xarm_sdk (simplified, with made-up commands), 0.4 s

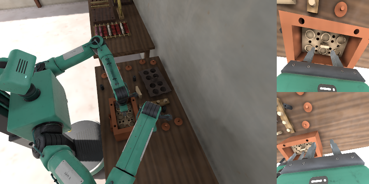R 552 -339 1023, -1 0 -100, -22 -98 0, 50. L 477 -125 904, -1 -1 -100, -17 -99 1, 56. Base. Camera 393 -575 1788, 22 52 -83, 92 -39 0
right.set_servo_cartesian([551.6, -339.1, 1023.0, -179.9, 0.4, -12.6])
right.set_gripper_position(385)
left.set_servo_cartesian([476.9, -125.1, 904.5, 179.6, 0.5, -9.6])
left.set_gripper_position(430)
base.move(0.0, 0.0, 0.0)

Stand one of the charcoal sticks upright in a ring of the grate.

right.set_servo_cartesian([621.4, -290.5, 971.2, -179.9, -0.1, -30.5])
left.set_servo_cartesian([476.2, -37.7, 916.1, 179.6, 0.5, -8.3])
left.set_gripper_position(384)
base.move(0.0, -0.1, 0.0)
